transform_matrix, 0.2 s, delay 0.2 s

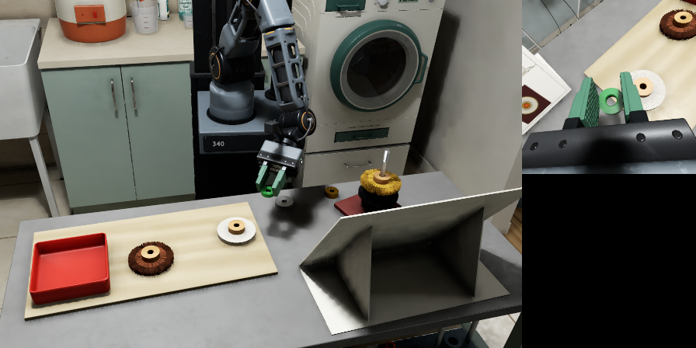R 567 45 140, 77 -47 -43, -51 -86 0, 29. Camera 1489 -114 814, -82 12 -57, 12 99 4
matrix: 0.368 -0.515 0.775 0.567 -0.218 -0.857 -0.466 0.045 0.904 0.003 -0.427 0.140; gripper: 0.029

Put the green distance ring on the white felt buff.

matrix: 0.344 -0.607 0.717 0.576 -0.255 -0.795 -0.551 -0.024 0.904 0.006 -0.428 0.078; gripper: 0.000
